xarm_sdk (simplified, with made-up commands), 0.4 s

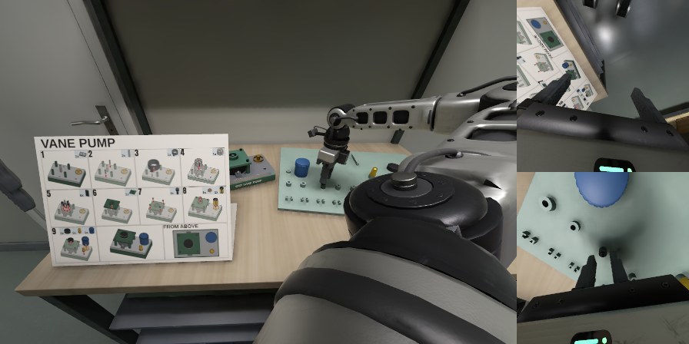R 217 -596 58, 0 0 -100, -4 -100 0, 26. L 402 39 288, 0 0 -100, 0 100 0, 110. Base. Head -52 36. Camera 94 -69 437, 50 -64 -59, -79 -62 0
right.set_servo_cartesian([216.5, -596.2, 57.6, -179.9, -0.1, -2.2])
right.set_gripper_position(198)
left.set_servo_cartesian([402.0, 39.1, 288.3, -180.0, 0.0, -180.0])
left.set_gripper_position(850)
base.move(0.0, 0.0, 0.0)
head.move(-52.0, 36.0)

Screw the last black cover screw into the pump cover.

right.set_servo_cartesian([216.0, -595.9, 40.8, -180.0, -0.2, -2.2])
left.set_servo_cartesian([402.1, 38.6, 288.2, -180.0, 0.0, -180.0])
